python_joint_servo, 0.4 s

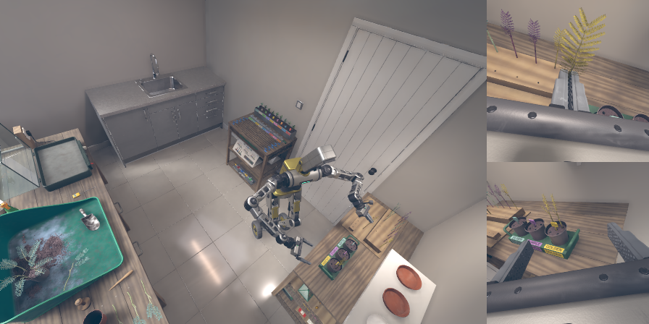R joints 102 66 -114 97 -4 20 -88, 568 -209 187, 61 75 -26, 77 -63 0, 110. L joints 64 69 -58 128 24 -88 -104, 507 353 210, 81 39 -43, 44 -90 0, 3. Torso joints 384. Base. Camera 805 -892 1475, -62 30 -73, 33 94 11
right.servo_j([1.775, 1.150, -1.985, 1.692, -0.061, 0.355, -1.541])
right.gripper.move(0.110)
left.servo_j([1.117, 1.208, -1.010, 2.234, 0.422, -1.530, -1.812])
left.gripper.move(0.003)
torso.move(0.384)
base.move(0.000, 0.000, 0.000)

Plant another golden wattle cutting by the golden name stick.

right.servo_j([1.774, 1.150, -1.985, 1.692, -0.061, 0.356, -1.543])
left.servo_j([1.182, 0.875, -1.085, 2.249, 0.325, -1.795, -1.799])
left.gripper.move(0.006)
